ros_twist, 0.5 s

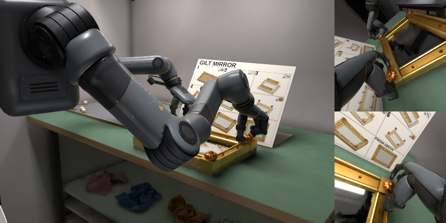R 656 -173 48, 1 0 -100, 100 4 1, 26, tips 17 16 108, 27 75 109, 6 43 73, -13 41 64. L 591 102 51, -1 1 -100, -34 94 1, 27, tips 17 -17 108, 27 -75 109, 6 -45 72, -13 -40 65. Base. Camera -111 -860 393, 53 81 -25, 84 -55 1

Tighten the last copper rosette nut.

right_twist: {linear: {x: 0.005, y: 0.005, z: -0.001}, angular: {x: 0.00, y: 0.01, z: 1.93}}
right_gripper: {position: 0.026}
right_thumb: {thumb_x: 0.000, thumb_y: 0.000, thumb_z: 0.000}
right_index: {index_x: 0.000, index_y: 0.000, index_z: 0.000}
right_middle: {middle_x: 0.000, middle_y: 0.001, middle_z: 0.002}
right_ring: {ring_x: 0.000, ring_y: 0.000, ring_z: 0.002}
left_twist: {linear: {x: -0.006, y: 0.009, z: -0.001}, angular: {x: -0.01, y: -0.01, z: 1.93}}
left_gripper: {position: 0.026}
left_thumb: {thumb_x: 0.000, thumb_y: 0.000, thumb_z: 0.000}
left_index: {index_x: 0.000, index_y: 0.000, index_z: 0.000}
left_middle: {middle_x: 0.000, middle_y: 0.001, middle_z: 0.002}
left_ring: {ring_x: 0.000, ring_y: 0.000, ring_z: 0.002}
cmd_vel: {linear: {x: 0.000, y: 0.000}, angular: {z: 0.000}}
